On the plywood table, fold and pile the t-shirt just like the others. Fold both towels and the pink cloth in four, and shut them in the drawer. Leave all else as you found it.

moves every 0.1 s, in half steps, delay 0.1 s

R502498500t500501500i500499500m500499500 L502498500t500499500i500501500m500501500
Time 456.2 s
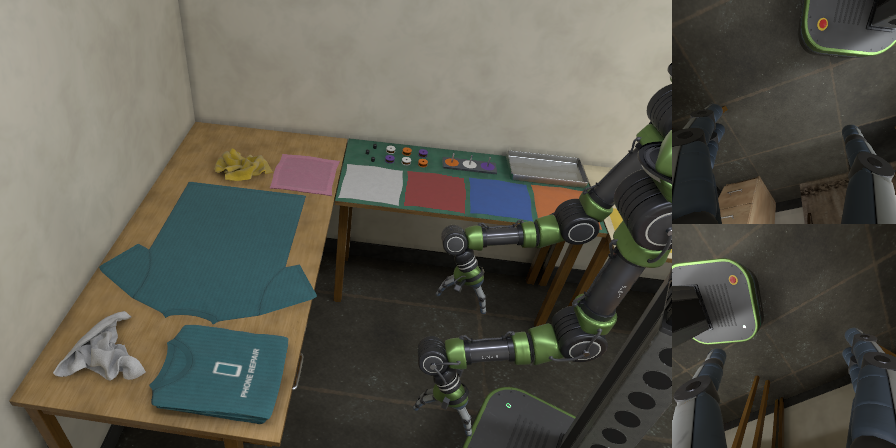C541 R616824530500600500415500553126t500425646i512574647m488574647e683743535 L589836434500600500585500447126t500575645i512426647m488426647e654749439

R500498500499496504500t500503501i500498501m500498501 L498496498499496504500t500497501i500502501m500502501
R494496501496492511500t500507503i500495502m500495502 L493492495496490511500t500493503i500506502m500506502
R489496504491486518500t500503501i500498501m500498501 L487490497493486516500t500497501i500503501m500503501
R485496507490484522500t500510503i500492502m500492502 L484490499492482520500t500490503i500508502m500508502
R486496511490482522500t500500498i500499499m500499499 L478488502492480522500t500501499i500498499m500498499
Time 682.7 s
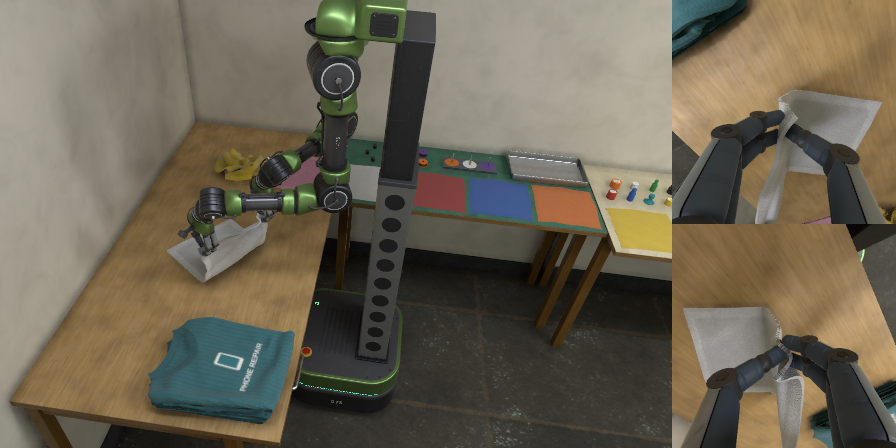C541 R451797594500600499577499436000t500494641i512506644m488508645e514739654 L410797551500600500425500566000t500506643i512492645m488493644e508740555

R479462527502508500500 L473464526500506500500
R479468527 L473470528
R477478527500506500500 L473478528500504500500
R475488529500506500500i500489495 L471486530
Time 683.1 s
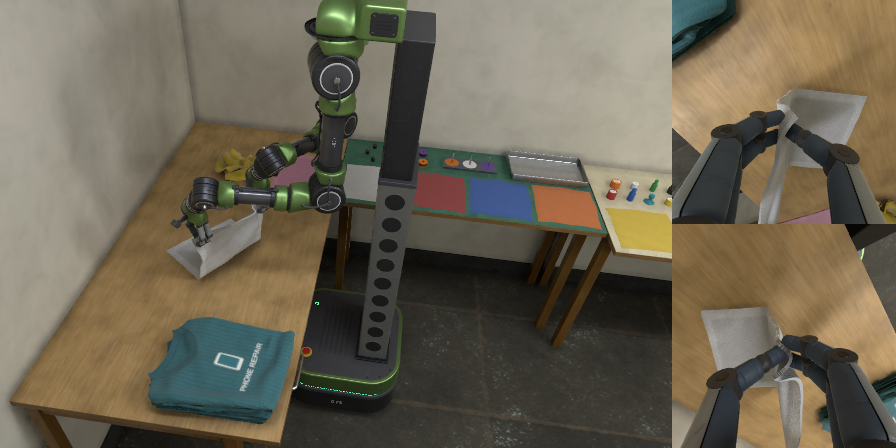C541 R447792598501600500574499433000t500494641i512506644m488508645e514739655 L405792555500600500427500568000t500506643i512492645m488493644e504740555

R474496532 L472494532500502500500
R472502532498502498500 L468500533500502498500
R470508535 L468506535
R469512537498500498500 L466510535498500498500
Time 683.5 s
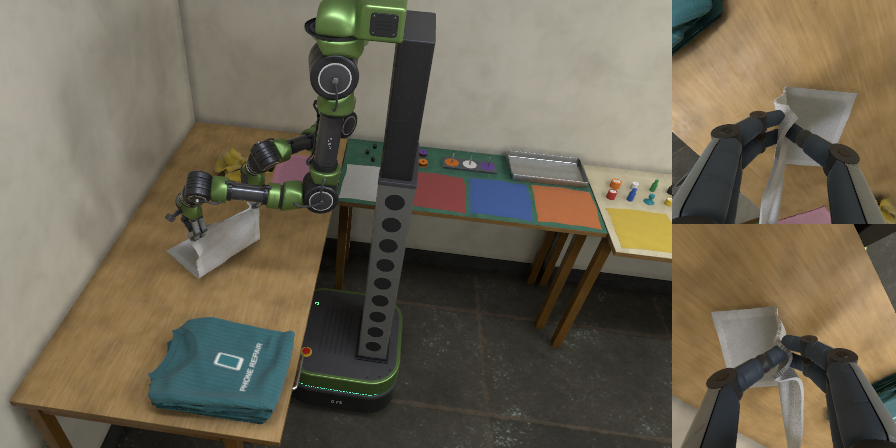C541 R443792603501600499573498432000t500494641i512506644m488508645e513739656 L400791560501600499427501569000t500506642i512492645m488493644e498739554

R469514537498500498500 L467514537498500498500
R467516537 L467514537498500498500
R468518535498500498500 L468518535498500498500
R468520535 L468518535498500498500
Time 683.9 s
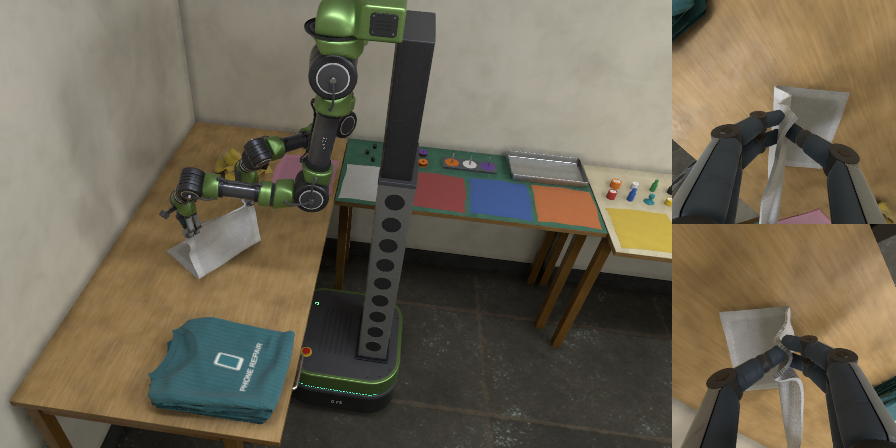C541 R437794609503600497573496432000t500494641i512506644m488508645e513739657 L394794566502600498427503569000t500506642i512492645m488493644e492739555

R470520533498500498500 L470520533
R472520532 L470518533498500498500
R473520530498500498500 L473518530498500498500
R475520529 L475518528498500498500
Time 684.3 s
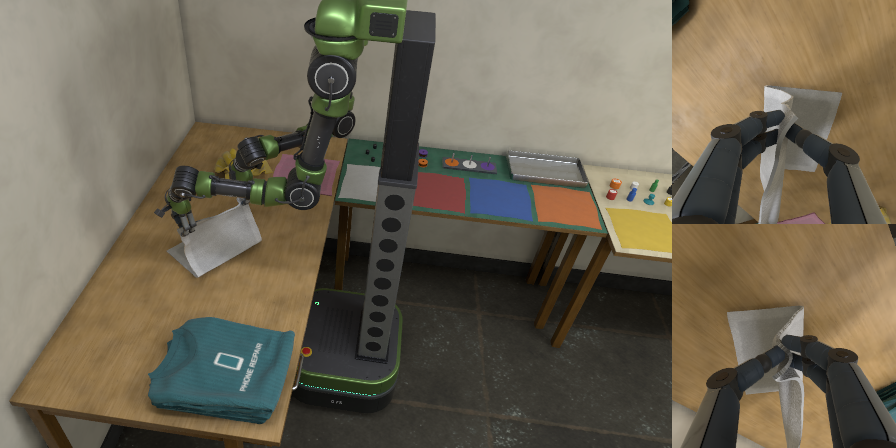C541 R432798614504600496573495432000t500494641i512506644m488508645e511739657 L389798571504600497427505569000t500506642i512492645m488493644e486738556

R477520527498500498500 L477520525498500498500
R480522524497500496500 L478520525498500498500
R482522522 L480522522498500498500
R482522522498500498500 L482520522498500498500
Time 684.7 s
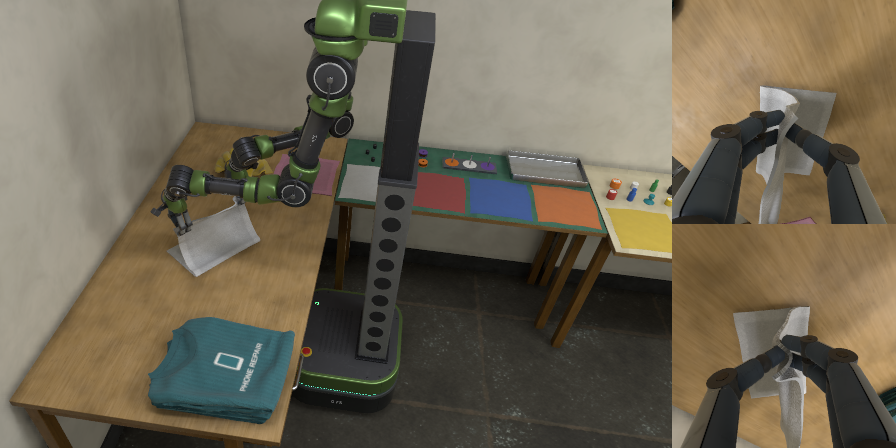C541 R428801618505600495573492432000t500494641i512506644m488508645e510739657 L385801575505600495427507568000t500506642i512492645m488493644e481736557

R484522520498500498500 L484522520498500498500
R486522519498500498500 L484520520498500498500
R487522517 L485520517498500498500
R487520517498500498500 L487520515498500498500
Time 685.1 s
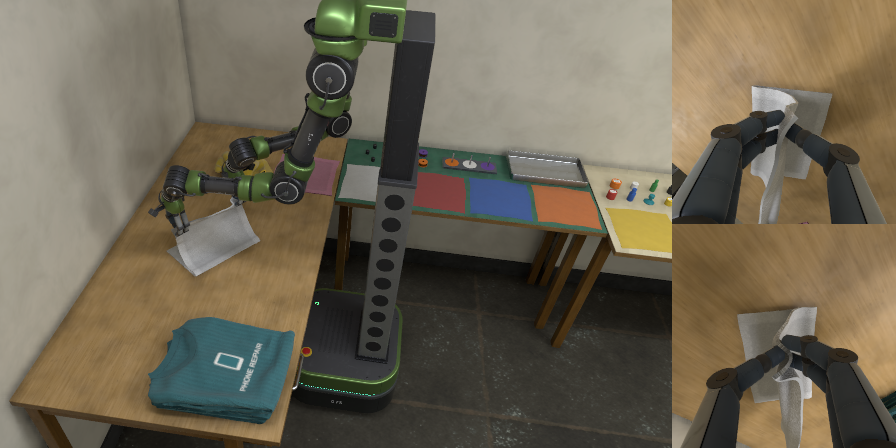C541 R425805621507600493573491432000t500494641i512506644m488508645e508739657 L382805578506600494428509568000t500506642i512492645m488493644e477735558

R489520515t500515493 L488518513498500498500
R490516512 L490518512
R494512509
Rt500515492i500488494m500485493
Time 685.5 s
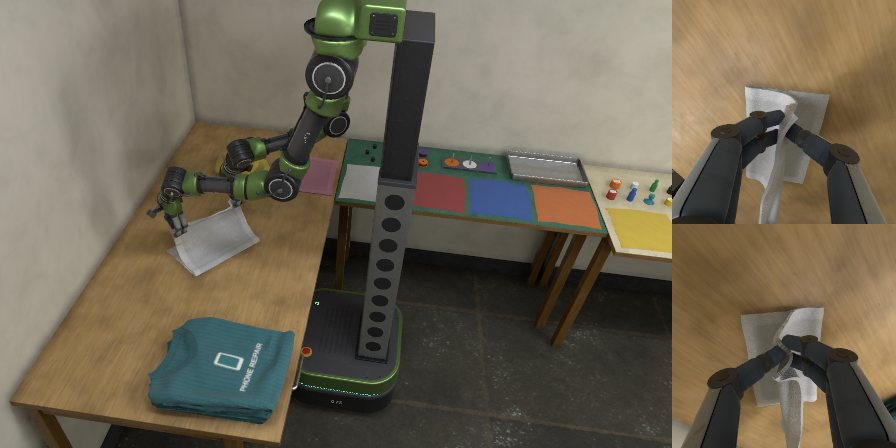C541 R423808623507599493573490432000t500494642i512507644m488508645e507738657 L380808580507599493428510568000t500506642i512492645m488493644e473734560

L500500502500500500500
hold
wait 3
R502504500 L502504500
R502516500e496516499 L502516500e496516501
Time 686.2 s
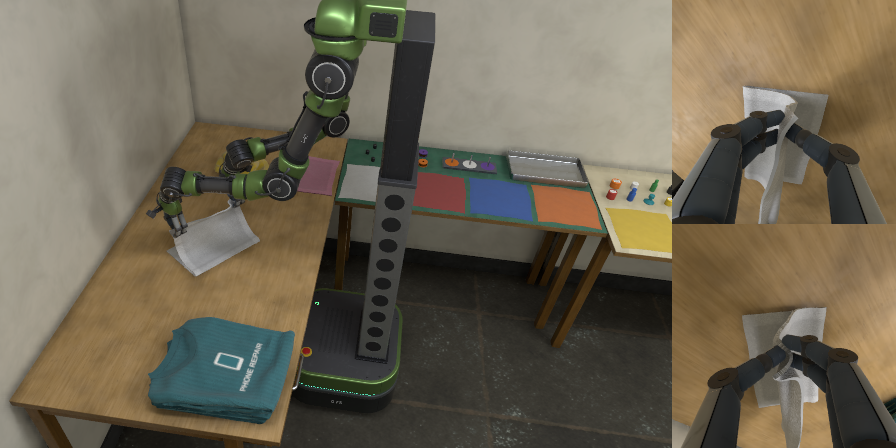C541 R423809623507599493573490432000t500494642i512506644m488508645e507738657 L380808580507599493428510568000t500506642i512492645m488493644e473734560

R504534499e498534498 L502532500e496534501
R502552502e498550498 L502552500e496548501
R502564502e496554499 L502564500e494554501
R502564502e496554499 L502564500e494554501
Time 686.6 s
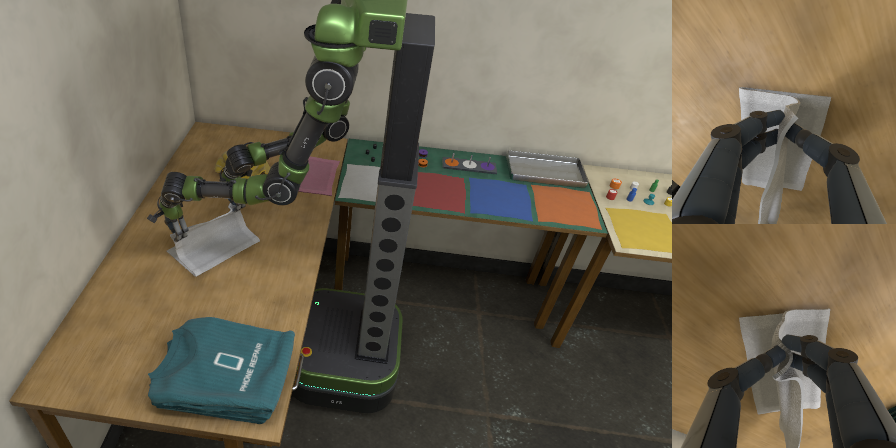C541 R423816623507599493573490432000t500494642i512506644m488508645e507745656 L380816580507599493428510568000t500506642i512492645m488493644e473740560

R502558502e496554499 L502558500e496554501
R502552502e498554498 L502550500e496554501
R502548502e498554500 L502548502e498554500
R502538502e498554500 L502538502e500554500
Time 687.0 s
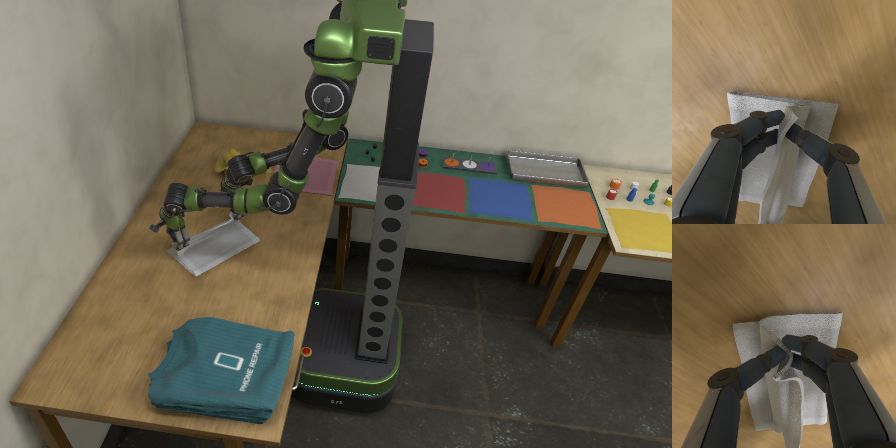C541 R423825623507599493573490432000t500494642i512506644m488508645e507753656 L380825580507599493428510568000t500506642i512492645m488493644e473749560

Re498538500 Le498538500
R502510500
hold
R504502501500500498500 L502500500
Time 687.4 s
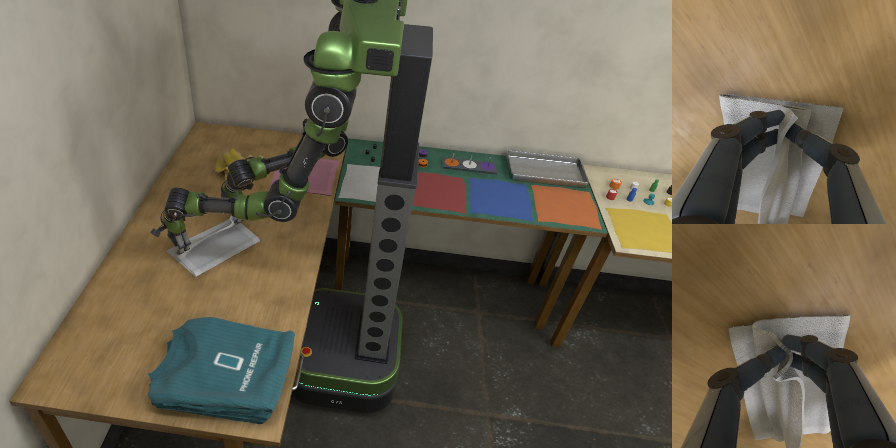C541 R423828623507599493573490432000t500494642i512506644m488508645e507758657 L380828580507599493428510568000t500506642i512492645m488493644e473754560

R502500502
hold
hold
R502498500 L502498500
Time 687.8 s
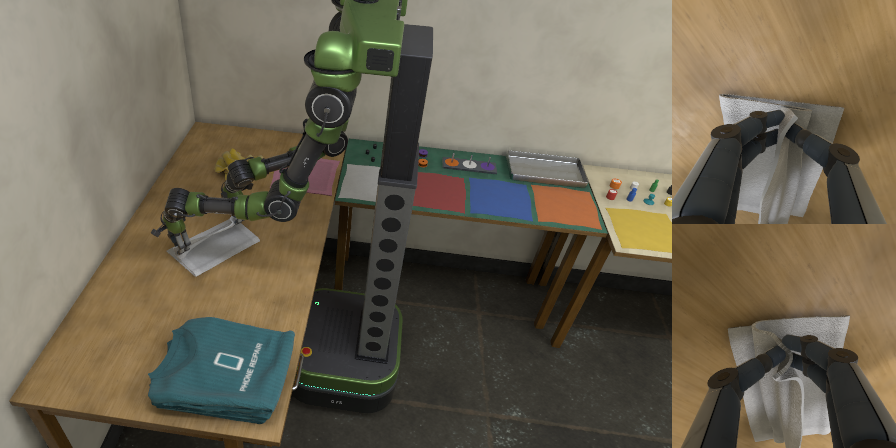C541 R423828623508599492573489432000t500494642i512506644m488508645e507758656 L380828580507599493428510568000t500506642i512492645m488493644e473754560

R504490499 L504490497
R507482496500500502500 L505480497
R509472494 L507472493500500502500
R511466492502500502500 L511466492502500502500
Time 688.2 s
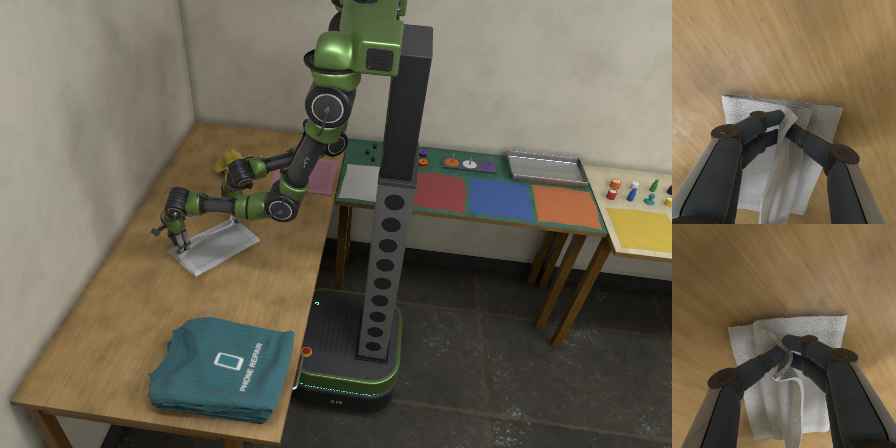C541 R423826623507599492573490432000t500494642i512506644m488508645e507758657 L381826580507599493428510568000t500506642i512492645m488493644e474754559

R512460489502500502500 L512460487
R516456487503500504500 L514456487502500502500
R517454484 L515454485502500502500
R519452484503502504500 L517450482503500504500
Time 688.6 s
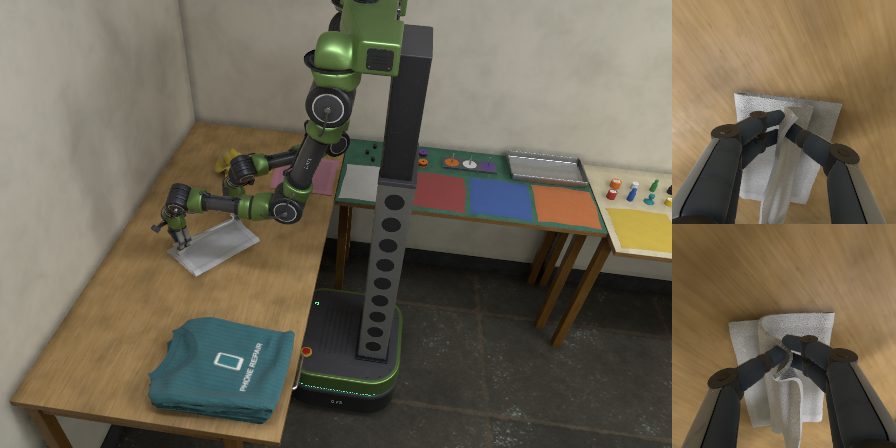C541 R425820621506600494573492432000t500494642i512506644m488508645e509759657 L382820578506600494428508568000t500506642i512492645m488493644e478755558

R521450482 L520448480
R522448479503500504500 L522448477
R524448477505500503500 L524448477502500502500
R528448476 L525448474503500504500
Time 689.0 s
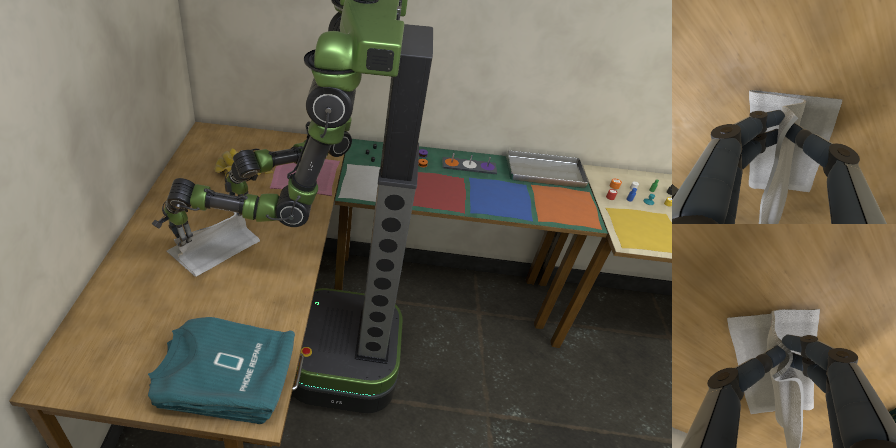C541 R428811617504600495573494432000t500494642i512506644m488508645e510759657 L385811574504600496427506568000t500506642i512492645m488493644e482757557

R531448473505500503500 L529448472505498503500
R533446471505500503500 L532446469505498505500
R536444468505500505500 L536444468505500505500
R538446466505500505500 L538444464505500505500
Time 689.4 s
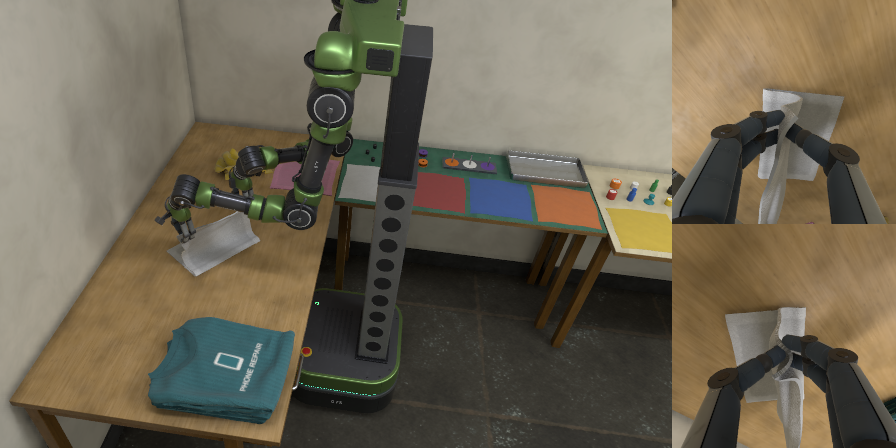C541 R433803613502600498573498432000t500494642i512506644m488508645e511759656 L390803569502600498427502568000t500506642i512492645m488493644e488758555

R540450463505500505500 L540450463505500505500
R541456461505500503500 L539456461505500505500
R541466461505500503500 L540468463
R541478463505500503500 L540478463505500503500
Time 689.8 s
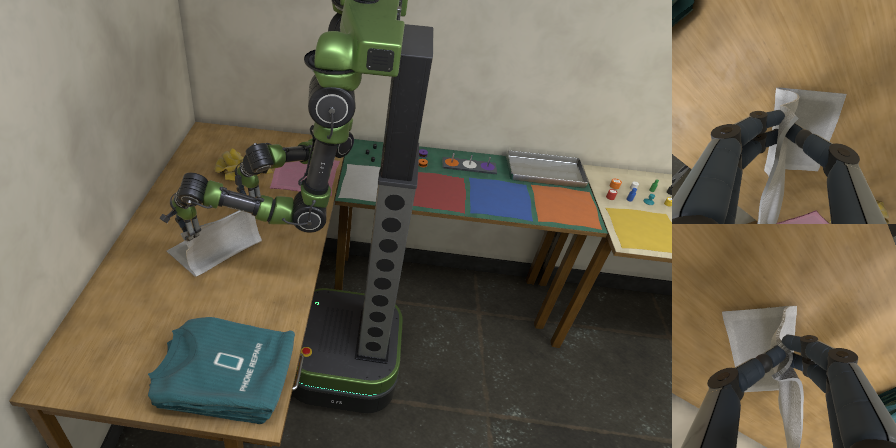C541 R439796606499600501573501432000t500494642i512506644m488508645e512759655 L396795563499600501427498568000t500506642i512492645m488493644e494759554

R540490465505500505500 L540490465505500505500
R538498466505500505500 L538498466505500505500
R536508468505500505500 L536506466505500505500
R534514469505500505500 L534514469505500505500
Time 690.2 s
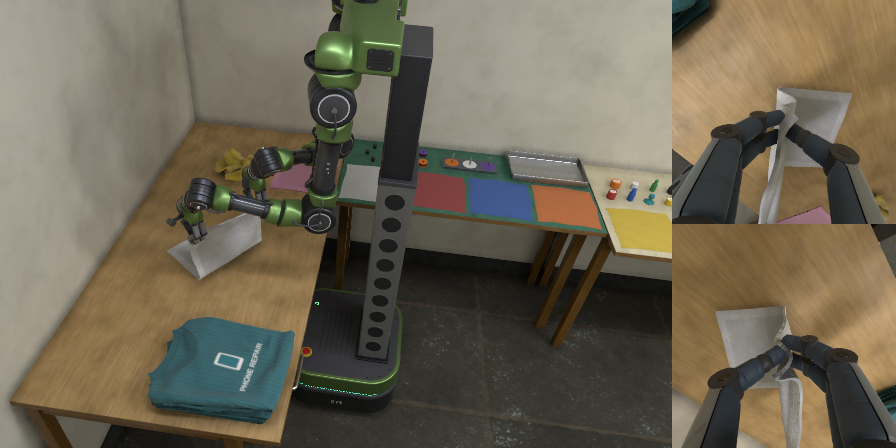C541 R444795601496600504573505432000t500494642i512506644m488508645e512759653 L401795558496600504427495568000t500506642i512492645m488493644e499759554

R531520471505500505500 L531518471
R529522474 L529522474503500504500
R526522476503500504500 L526522476503500504500
R523520481 L523520481503500504500
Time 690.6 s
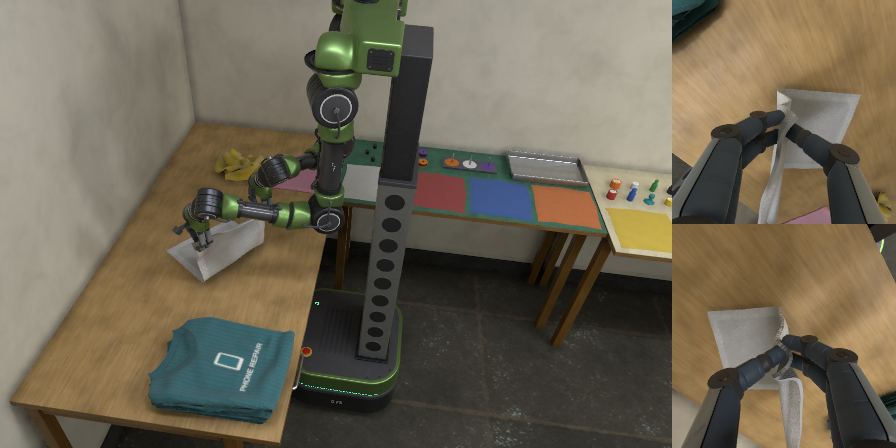C541 R449798596494600506573509432000t500494642i512506644m488508645e513758652 L406798554494600506427491568000t500506642i512492645m488493644e505760555

R516512489502500502500 L516512489
R509506496 L509506494
L504502499
hold
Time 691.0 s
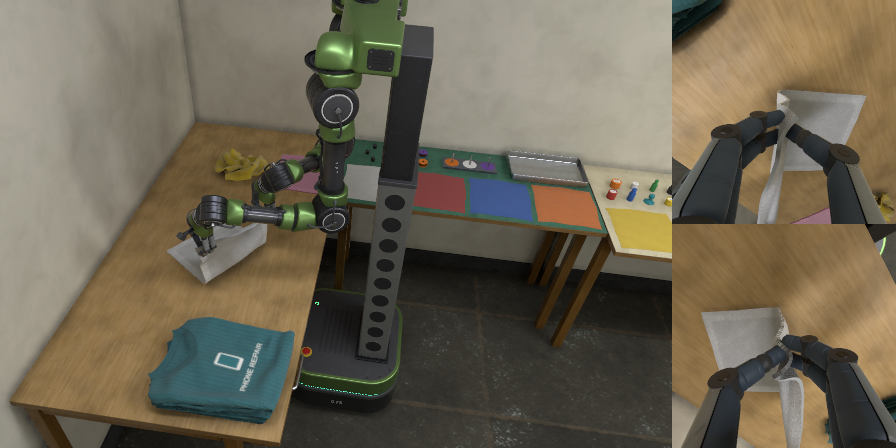C541 R451800594493599507573510432000t500494642i512506644m488508645e513758651 L408800551493599507427490568000t500506642i512492645m488493644e508759555

hold
hold
hold
hold
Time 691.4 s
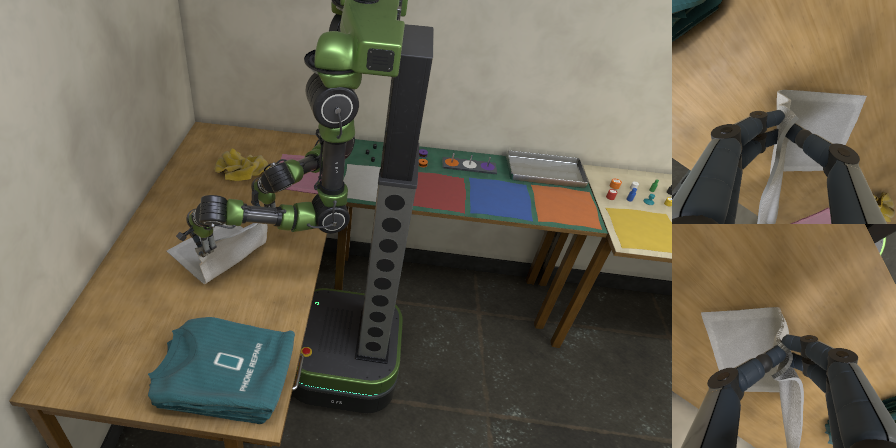C541 R451800594493599507573510432000t500494642i512506644m488508645e513758651 L408800551493599507427490568000t500506642i512492645m488493644e508759555

R497500507 L497498507
R492502512 L492500512
R487504517498500498500 L485502517498500498500
R484504522 L482504520
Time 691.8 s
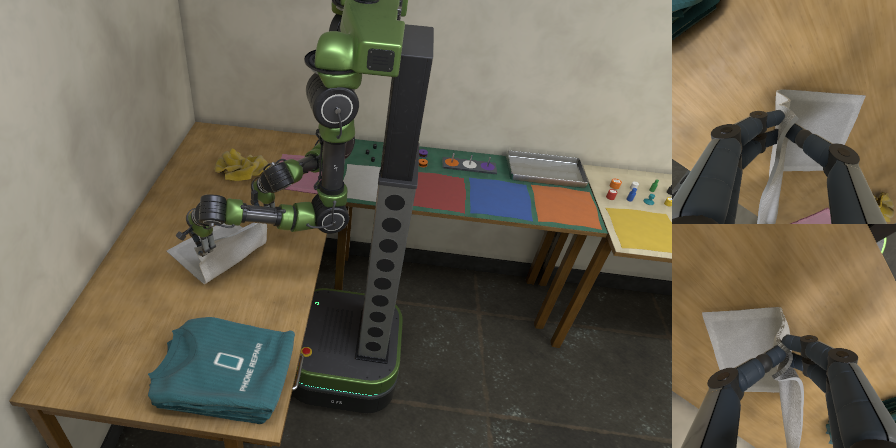C541 R450800595493599507573510432000t500494642i512506644m488508645e513758652 L407800553493599507427490568000t500506642i512492645m488493644e507760555

R480504524495500497500 L478504525495500497500
R477506527 L477504525
R475508528495502497500 L475506528497500496500
R473510530497502496500 L475508528497500496500
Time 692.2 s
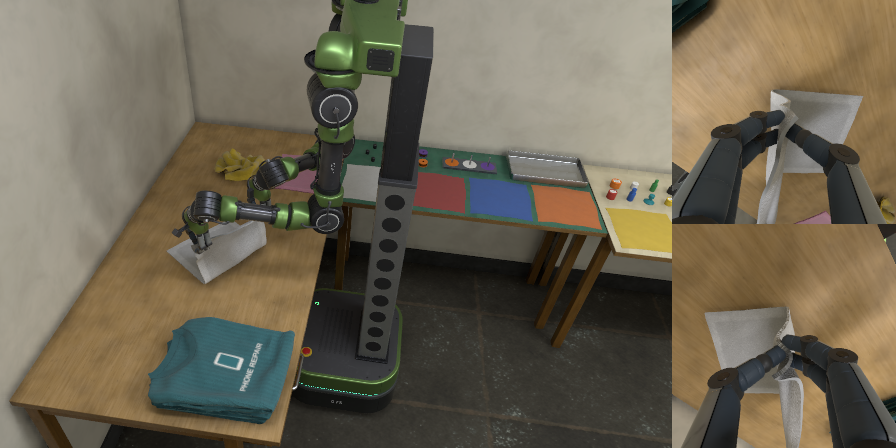C541 R446801599495600505573507432000t500494642i512506644m488508645e513759653 L403801556495600505427493568000t500506642i512492645m488493644e503760554

R472510532497500496500 L471510530495500497500
R472512534495500495500 L470512533495500497500
R470516535 L468516535495500495500
R471518537495500495500 L468516535495500495500
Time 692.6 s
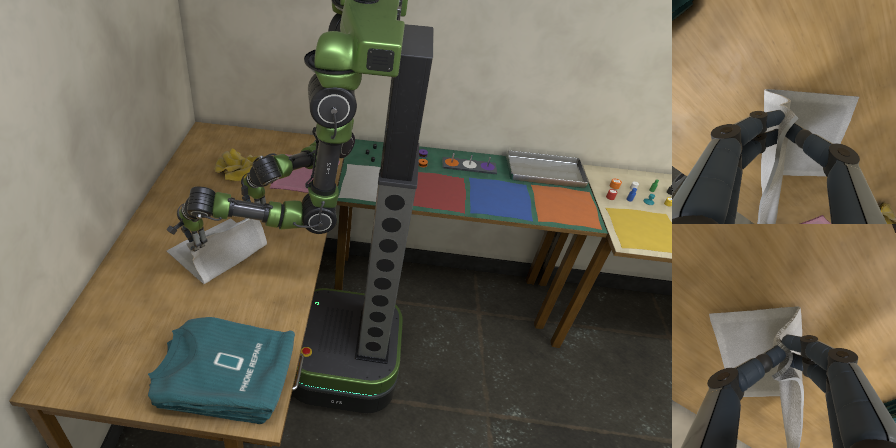C541 R441803604497600503573504431000t500494642i512506644m488508645e513759655 L398804561497600503427496568000t500506642i512492645m488493644e498759554

R469522537495500495500 L468520535495500495500
R469524537495500495500 L466522535495500497500
R467526537495500497500 L466526535495500497500
R467528537495500497500 L464526536495500495500
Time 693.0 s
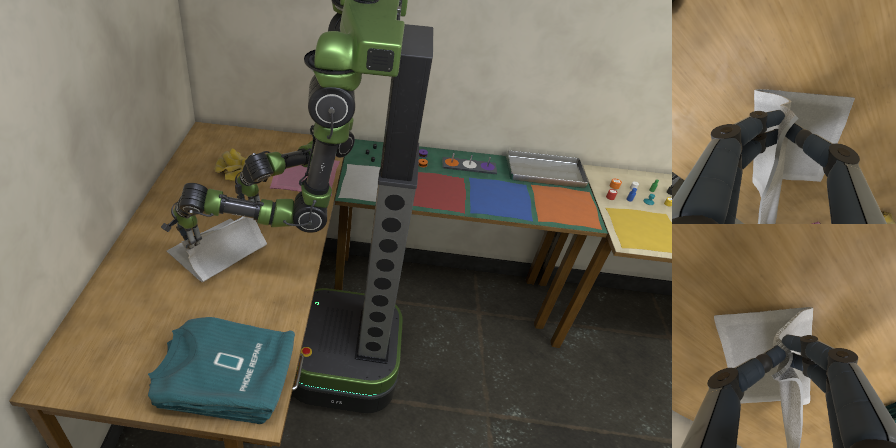C541 R436807610500600500573499431000t500494642i512506644m488508645e512759656 L393807567500600500427500568000t500506642i512492645m488493644e492759555

R469530539495500495500 L466528535495500495500
R469530539495500495500 L466528535495500495500
R469530537495500495500 L466530535495500495500
R469532537495500495500 L466532533495500495500
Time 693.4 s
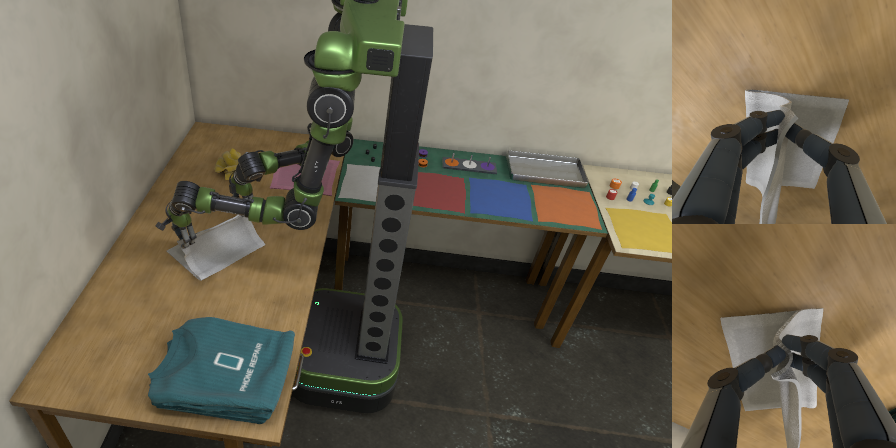C541 R430812616503600497573495432000t500494642i512506644m488508645e511759657 L387812572504600497427505568000t500506642i512492645m488493644e484757556

R469532537495500497500 L466532533495500497500
R471534537495500497500 L468532533495500497500
R472534534495500497500 L469532531495500497500
R472536532495500497500 L469532529495500497500
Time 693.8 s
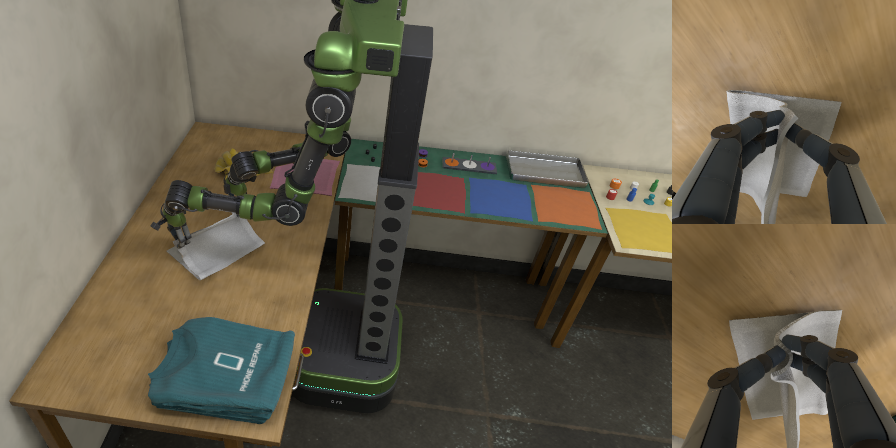C541 R425818621506600494573491432000t500494642i512506644m488508645e509759657 L382818578506600494427509568000t500506642i512492645m488493644e477755558

R474536532495500497500 L469534529495500497500
R476536531497500496500 L473534528495500497500
R477534529497500495500 L475534526495500497500
R479534527497500495500 L476532523497500496500
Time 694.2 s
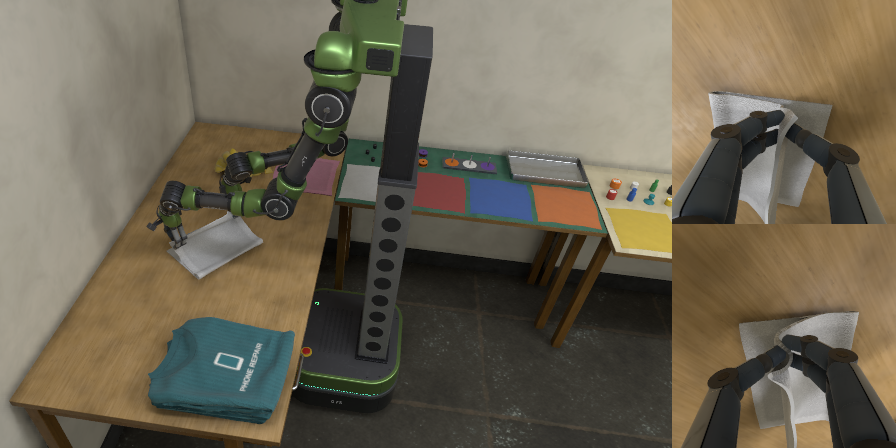C541 R421824626508599491572488432000t500494642i512506644m488508645e506758657 L377824582509599491427512568000t500506642i512492645m488493644e469752561

R478532525495500495500 L478532523497500496500
R482532522 L480532520495500497500
R484532522495500497500 L480530520495500495500
R486530519495500495500 L483528518495500495500
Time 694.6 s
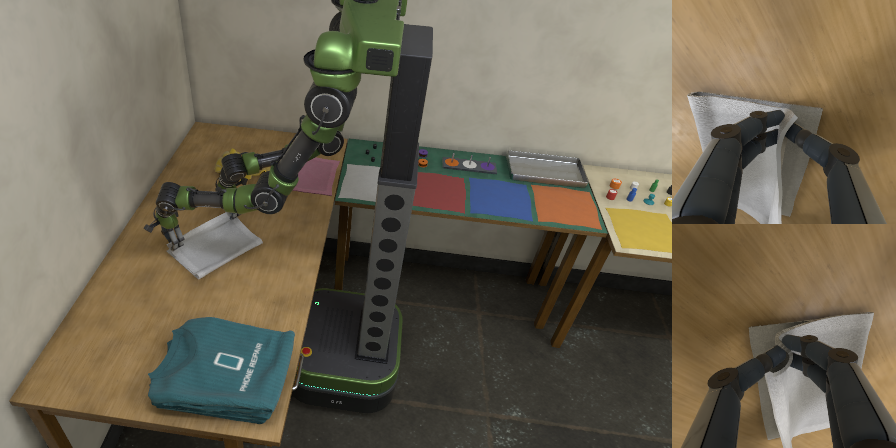C541 R417829630511599489572484432000t500494642i512506644m488508645e503758657 L373830586511599489428516567000t500506642i512492645m488493644e461748564

R487528519495500495500 L485526515495500495500
R489526515495500495500 L486524513495500497500
R491522514 L488522511495500497500
R492518510497500496500 L492518510i500516492
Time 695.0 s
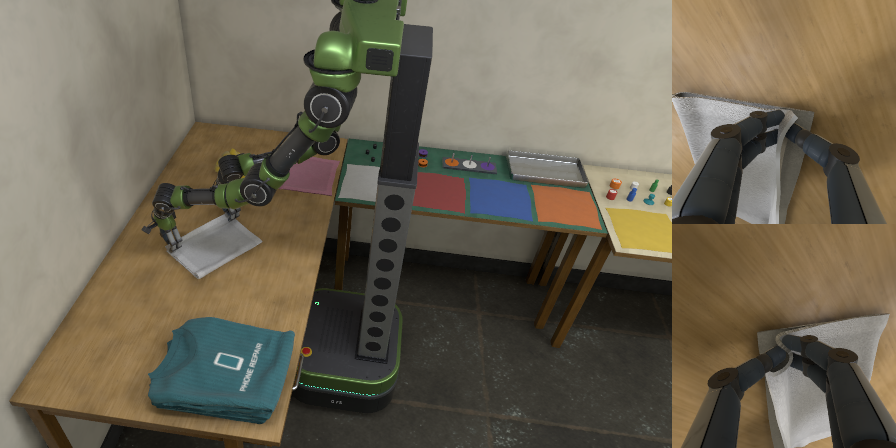C541 R415834632514598486572480433000t500494642i512506644m488508645e500757657 L371834588514598486428520567000t500506642i512492645m488493644e454743566

R495512507
L498504502
hold
L500498500500500500500
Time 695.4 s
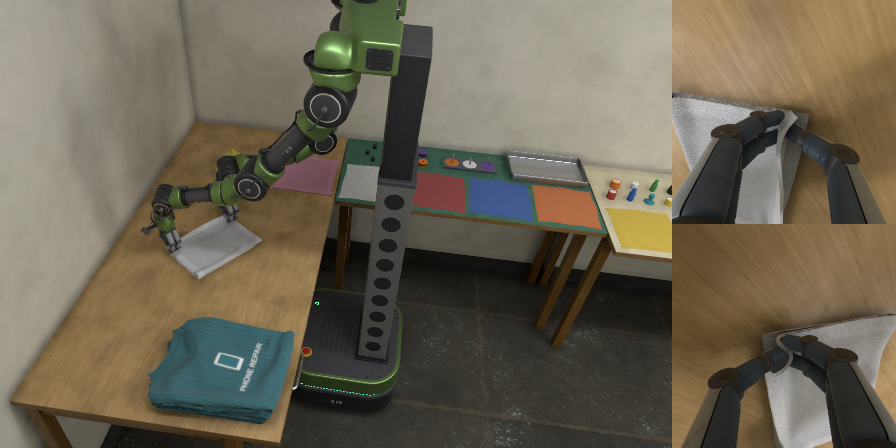C541 R414835633515598485571479433000t500494642i512506644m488508645e498756656 L370836589515598485428521567000t500506642i512492645m488493644e451741567

R504500501
hold
hold
R502500502502500502500t500511495i500491496m500488495 L502498500500500502500t500485492i500514493m500512495
R501500504505500503500t500509496i500492497m500490496 L500498502503500504500t500494497i500506497m500504498
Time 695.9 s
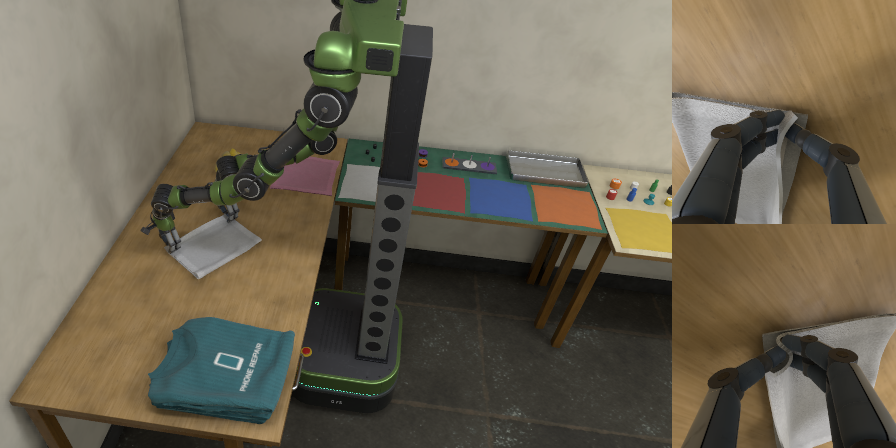C541 R414835633515598485571479433000t500494642i512506644m488508645e498756656 L370836589515598485429521567000t500506642i512492645m488493644e451741568

R499500504505500505500t500505498i500496498m500493497 L498498502505500505500t500505502i500497500m500496501
R499500506505500505500t500496502i500504501m500502500 L498498502506500507500t500510503i500493501m500492502
R499500504505500505500t500489503i500509502m500508501 L496498503506500507500t500513503i500490501m500491502
R497500505507500507500t500488503i500509502 L497498505506500507500i500493501
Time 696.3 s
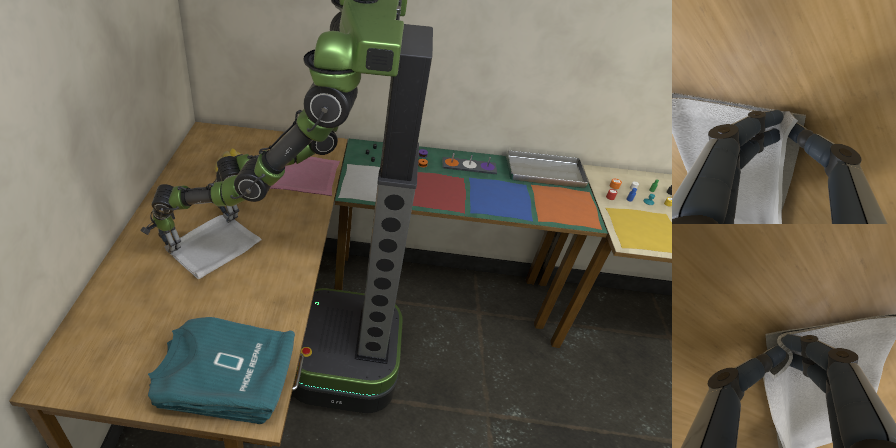C541 R413836634512598487572482433000t500492643i512509645m488509645e499757656 L369836590512598488428517567008t500513645i512488646m488488646e452742567

R497498505507500507500t500488502i500510501m500510501 L497498507507500505500t500506501i500494501m500494501
R497498505507500507500t500494501i500505501m500505501 L499498506507500505500t500504500i500496500m500496500
R497498505506500507500t500494500i500506500m500506500 L499498504507500505500t500504500i500495500m500495500
R496500503506500507500t500496500 L499498504506500507500
